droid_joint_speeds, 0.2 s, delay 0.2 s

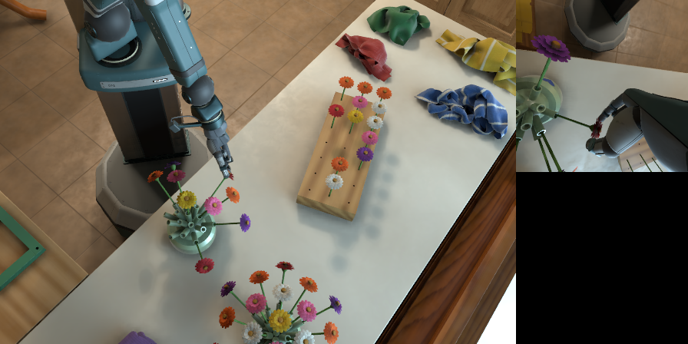R joints -37 20 134 -1 -143, 446 248 132, 85 18 -50, -53 21 -82, 23, tips 15 19 124, 16 71 125, 7 44 67. Torso joints 618. Base. Camera 1047 192 1177, -49 11 -87, 18 98 3

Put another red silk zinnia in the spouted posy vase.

[-0.02, 0.00, -0.01, 0.00, 0.02, 0.72, 0.000, -0.021, 0.001, -0.001, 0.021, 0.002, 0.000, 0.000, 0.009, 0.000, 0.000, 0.000, 0.00]
